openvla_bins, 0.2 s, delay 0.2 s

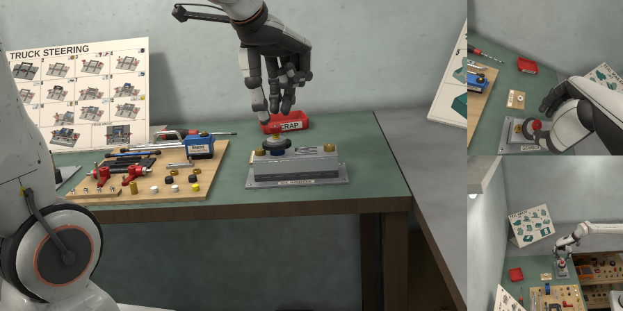R 74 -90 973, 13 93 35, 53 -36 77, 40, tips 21 36 177, 33 97 178, 9 97 178, -14 57 94, -30 56 85. Base. Camera 400, -11 -93 -34

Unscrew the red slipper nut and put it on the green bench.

128 136 130 128 128 128 75 128 128 128 128 128 128 128 128 128 128 128 128 128 128 128 128 128 128
